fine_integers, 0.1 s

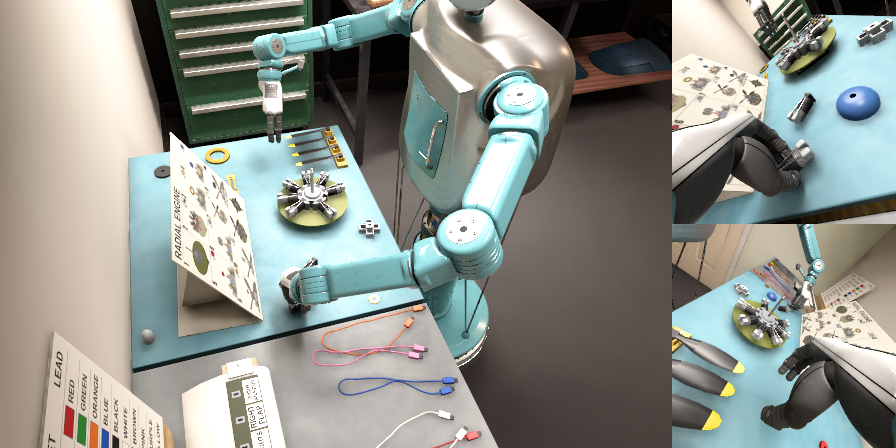R 455 -241 112, 0 0 -100, 26 97 0, 52, tips 15 13 124, 21 80 126, 4 80 125. L 513 280 21, 0 0 -100, -32 95 0, 18, tips 15 -29 124, 21 -62 125, 4 -63 125. Base. Camera 627 930 962, -20 -66 -72, -96 27 2
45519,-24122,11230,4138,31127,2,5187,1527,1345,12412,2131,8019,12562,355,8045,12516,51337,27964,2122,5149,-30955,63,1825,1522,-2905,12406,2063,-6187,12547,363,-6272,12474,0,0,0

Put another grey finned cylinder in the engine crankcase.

45509,-24125,11239,4137,31126,2,5184,1517,1386,12400,2123,8081,12577,359,7980,12513,51071,27605,4122,5156,-30958,69,359,1815,-5447,11470,1964,-4366,11851,398,-5548,12184,-5,-6,1
